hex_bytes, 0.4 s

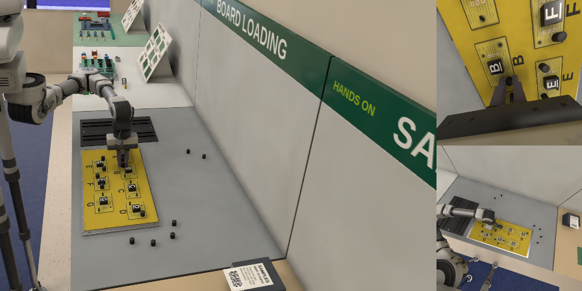R -297 848 1341, 0 100 0, -96 0 -30, 15. Base. Camera 1729, 4 48 88, 100 -9 0

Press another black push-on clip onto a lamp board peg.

800800800800800800C19800800800
